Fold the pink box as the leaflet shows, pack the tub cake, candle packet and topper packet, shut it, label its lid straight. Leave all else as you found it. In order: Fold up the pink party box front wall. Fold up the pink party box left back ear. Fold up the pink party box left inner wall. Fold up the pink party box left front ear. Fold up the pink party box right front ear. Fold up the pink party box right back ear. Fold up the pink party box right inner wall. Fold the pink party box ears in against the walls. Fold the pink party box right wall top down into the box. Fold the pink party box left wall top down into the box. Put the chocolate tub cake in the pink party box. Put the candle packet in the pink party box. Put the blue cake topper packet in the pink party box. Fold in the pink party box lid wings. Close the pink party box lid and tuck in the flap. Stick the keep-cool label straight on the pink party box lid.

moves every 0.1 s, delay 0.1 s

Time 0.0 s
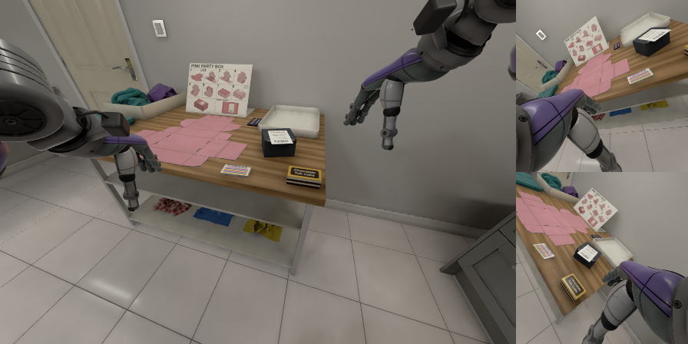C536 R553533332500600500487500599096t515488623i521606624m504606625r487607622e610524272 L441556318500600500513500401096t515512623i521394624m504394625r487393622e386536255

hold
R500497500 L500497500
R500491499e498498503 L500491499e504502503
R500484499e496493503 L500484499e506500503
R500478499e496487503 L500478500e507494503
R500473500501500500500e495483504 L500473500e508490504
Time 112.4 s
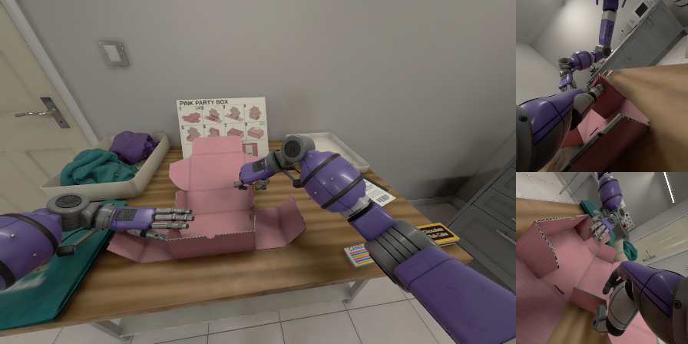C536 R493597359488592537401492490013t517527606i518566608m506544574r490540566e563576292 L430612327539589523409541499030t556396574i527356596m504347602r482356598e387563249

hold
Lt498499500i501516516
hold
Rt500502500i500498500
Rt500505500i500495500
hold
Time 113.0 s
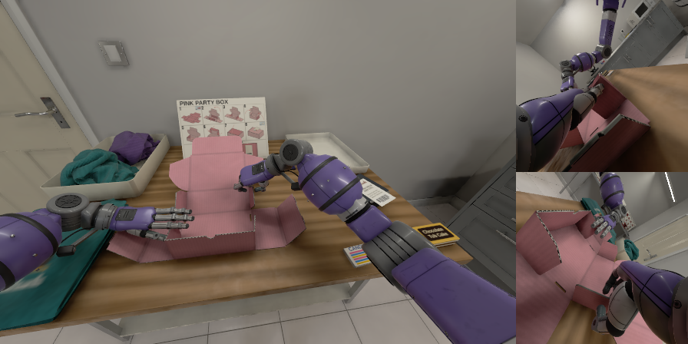C536 R493599360488592537401492490011t517528606i518565608m506543575r490540566e563576291 L430612327539589523409541499031t556396574i527355595m504347602r482356598e387563249

Ri501495500
Ri501495500 Lt498499500
Rt501501500i501495500 Li500517516
Rt500502500i500495500
Rt500503500i500495500 Lt499500500i500518516
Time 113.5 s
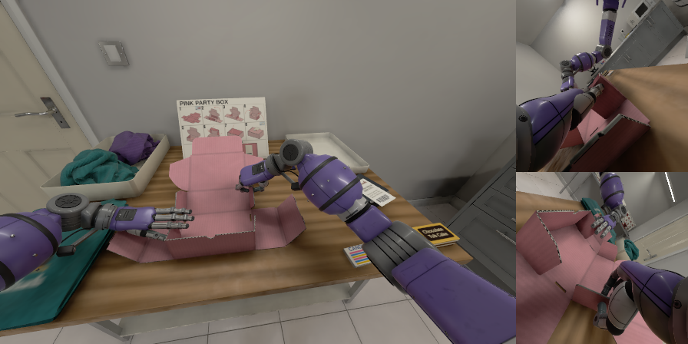C536 R493599360488592537401492490003t518533606i519558608m506543575r490540566e563576291 L430612327539589523409541499030t556396574i527357597m504347602r482356598e387563249

Rt500504500i500495500
Ri500495499 Lt498500500i501517515
Rt501502498i501497498m500500499 Li501517515
Rt501507495i501494495m500500497r500500497 Lt497499500i501516514
Rt502512492i503490492 Lt500499500
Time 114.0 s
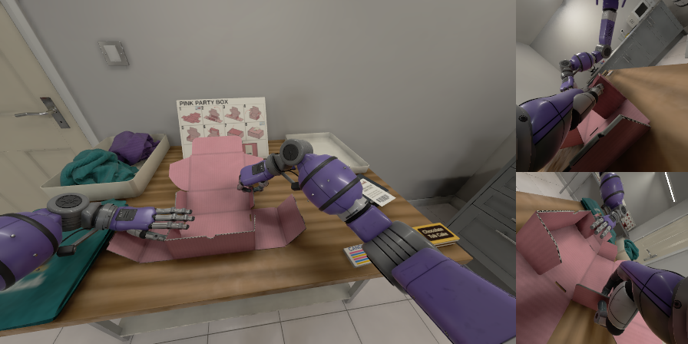C536 R493599360488592537401492490000t518536606i519552607m506544574r490540566e563576292 L430612327539589523409540499029t556397574i526359599m504347602r482356598e387563249

Rt501511494i502491494m500500497r500500497 Li501515514
Rt501511495i502490495m500500497r500500497 Lt497499500
Rt501512494i502489494m500500497r500500497 Li501515514
Rm500500497r500500497 Li501514514
Rt500507497i501493496m500500497r500500497 Lt496499501i501514514
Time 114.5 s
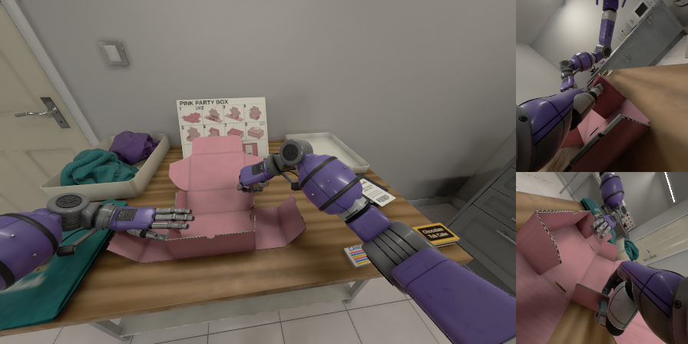C536 R493599360488592537401491489000t518537606i520551607m506544569r490540560e563576292 L430612327539589523409540499030t556396574i527357597m504347602r482356598e387563249

Rt501506497i501494496m500500497
R500501501501500499500m500500497r500501498
R500501497506500500500m500500497
R500502493512500501500
R500502490515500502500i501493495m500501498r500501499
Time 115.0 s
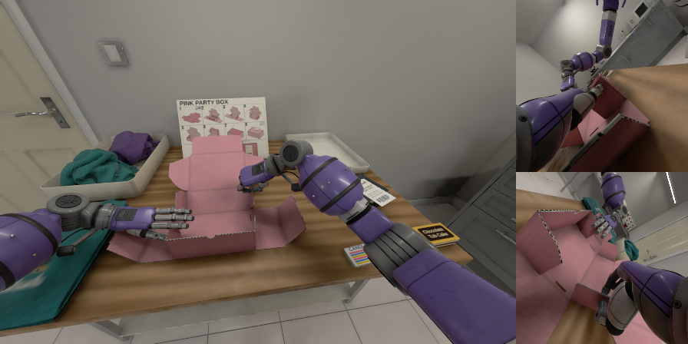C536 R493598359488590543401492489000t518537606i520551607m506544565r490541557e566579289 L430612327539589523409541499030t555396575i527355595m504347602r482356598e387563249

R500503488516500502500t501509495i501491494 Lt497499500
R500505487515500502500t501511494i502490493r499501499
R500506486514500501500t501512493i502489492
R500508484509500500500t502513492i503487491
R500510483502500500500t502515491i503486490r500501500 Li501517516
